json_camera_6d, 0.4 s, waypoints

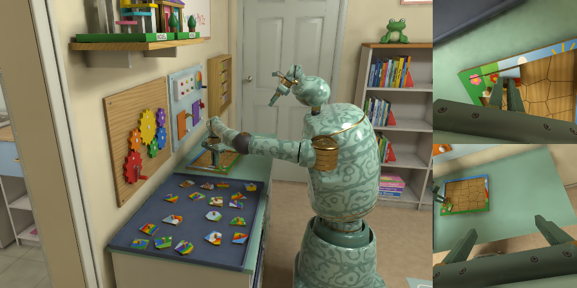R 318 -241 1776, -53 74 41, 24 -33 91, 110. L -6 102 1603, 1 93 36, -64 -27 72, 9. Base. Camera 686, -1 -94 -34
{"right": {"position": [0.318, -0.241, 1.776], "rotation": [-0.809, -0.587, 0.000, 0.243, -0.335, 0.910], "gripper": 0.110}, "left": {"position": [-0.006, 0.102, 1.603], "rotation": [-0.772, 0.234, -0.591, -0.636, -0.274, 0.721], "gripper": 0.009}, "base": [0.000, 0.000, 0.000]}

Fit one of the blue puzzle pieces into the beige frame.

{"right": {"position": [0.318, -0.241, 1.776], "rotation": [-0.809, -0.587, 0.000, 0.243, -0.335, 0.910], "gripper": 0.110}, "left": {"position": [-0.004, 0.109, 1.603], "rotation": [-0.772, 0.233, -0.591, -0.635, -0.274, 0.722], "gripper": 0.000}, "base": [0.000, 0.000, 0.000]}
